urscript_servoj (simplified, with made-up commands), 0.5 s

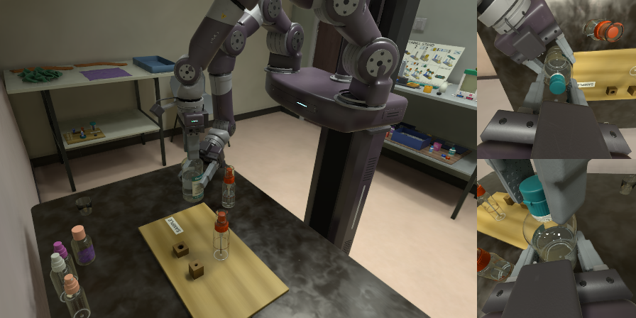R joints -17 52 57 77 -22 -71 -3, 472 25 65, 69 60 -42, 66 -75 1, 63. L joints -22 41 21 84 -1 34 -161, 472 23 157, 1 0 -100, 6 100 0, 40. Torso joints 725. Base. Camera 673 730 537, -39 -79 -48, -91 42 4
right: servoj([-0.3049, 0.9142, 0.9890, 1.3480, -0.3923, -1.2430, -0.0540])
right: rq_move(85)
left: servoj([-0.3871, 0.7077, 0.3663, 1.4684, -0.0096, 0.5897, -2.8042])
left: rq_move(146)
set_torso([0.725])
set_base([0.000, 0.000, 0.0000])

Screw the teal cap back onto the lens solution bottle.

right: servoj([-0.3054, 0.9145, 0.9893, 1.3476, -0.3901, -1.2435, -0.0562])
right: rq_move(110)
left: servoj([-0.3864, 0.7043, 0.3748, 1.4628, -0.0058, 0.5877, -1.8475])
set_base([0.000, 0.000, 0.0001])
